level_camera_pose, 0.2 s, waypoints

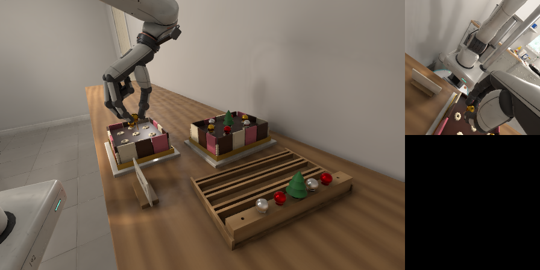R -211 170 556, 0 100 0, -86 0 -50, 14, tips 21 48 176, 34 83 178, 9 85 178, -15 61 79, -31 59 72. Camera 1121, -3 41 91, 100 6 0
R447542389500600500414500450014t500500500i500500500m500500500r500500500l500500500

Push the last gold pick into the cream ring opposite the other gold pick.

R448546389497600499413497450000t501510497i499495499m500495498r500501499l501499500
